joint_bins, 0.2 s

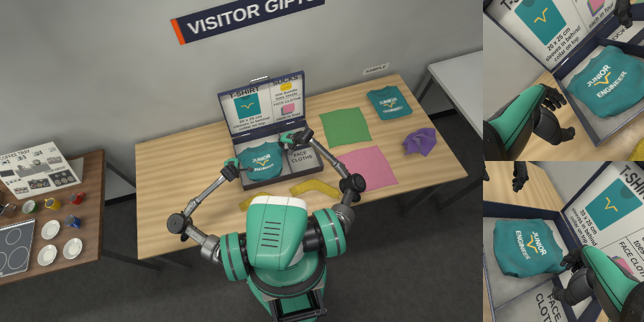R joints 72 43 -35 102 68 -87 3, 581 -172 948, -1 -1 -100, 80 61 -1, 46, tips 15 16 124, 21 77 125, 4 77 125, -12 78 121, -28 80 109. L joints 95 51 -68 120 -119 86 -123, 529 117 945, 1 0 -100, -99 15 -1, 50, tips 15 -14 124, 21 -79 126, 4 -79 125, -12 -80 122, -28 -81 109. Torso joints 159. Base. Camera -155 25 2270, 48 4 -87, -21 -97 -16

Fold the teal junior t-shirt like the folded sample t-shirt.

132 121 128 110 139 130 99 122 128 128 128 128 128 128 128 128 128 128 128 128 128 128 128 128 128 128 128 128 128 128 134 128 128 128 128 128 128 128 128 128 128 128 128 128 128 128 128 128 128 128
